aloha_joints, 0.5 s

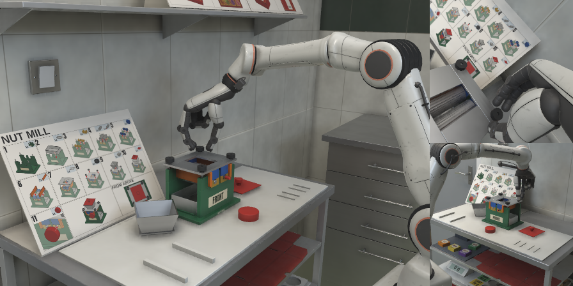R joints 3 21 78 13 62 -67, 741 64 174, 3 1 -100, 82 58 3, 30, tips 22 41 176, 33 92 178, 9 93 177, -14 57 94, -30 55 84. Torso joints 408. Base. Camera -191 907 530, 69 -67 -27, -69 -72 2
[0.060, 0.368, 1.353, 0.219, 1.076, -1.175, 0.22, 0.022, 0.041, 0.176, 0.033, 0.092, 0.178, 0.009, 0.093, 0.177, -0.014, 0.057, 0.094, -0.030, 0.055, 0.084, 0.408, 0.000, 0.000, 0.000]

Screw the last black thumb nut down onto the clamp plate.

[0.074, 0.381, 1.350, 0.268, 1.096, -1.269, 0.15, 0.021, 0.046, 0.177, 0.034, 0.087, 0.178, 0.009, 0.087, 0.177, -0.014, 0.057, 0.093, -0.030, 0.055, 0.084, 0.408, 0.000, 0.000, 0.000]
